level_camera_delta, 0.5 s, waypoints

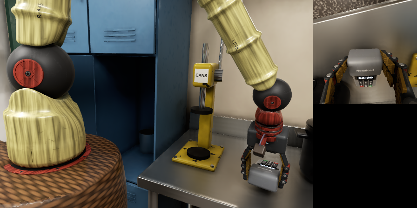R 331 342 563, 19 95 26, -81 0 59, 79. Camera 404, 0 22 98, 100 -2 0

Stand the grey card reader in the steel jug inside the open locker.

R349403566456477485484
